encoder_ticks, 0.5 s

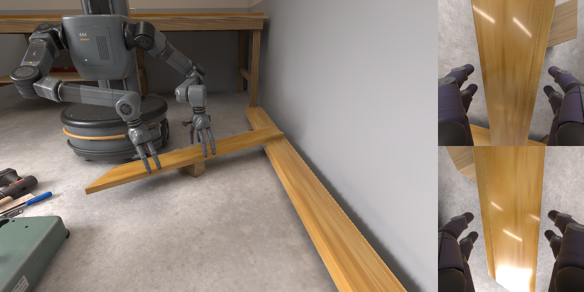R joints 63 -1 -98 84 68 -71 64, 454 266 120, -8 17 -98, 91 42 0, 145, tips 22 -82 176, 22 82 176, -22 82 176, -22 -82 176. L joints -43 41 23 126 43 -90 34, 341 506 128, -3 3 -100, -90 -43 1, 145, tips 22 82 176, 22 -82 176, -22 -82 176, -22 82 176. Torso joints 24. Camera 1444 536 635, -91 5 -42, 6 100 -1
2759,2033,931,3008,2822,1239,2772,145,22,-82,176,22,82,176,-22,82,176,-22,-82,176,1563,2511,2307,3486,2542,1019,2434,145,22,82,176,22,-82,176,-22,-82,176,-22,82,176,24

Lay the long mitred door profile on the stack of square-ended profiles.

2742,2160,967,3067,2867,1298,2677,145,22,-82,176,22,82,176,-22,82,176,-22,-83,176,1718,2555,2075,3504,2488,989,2609,145,22,83,176,22,-82,177,-22,-82,176,-22,82,176,25
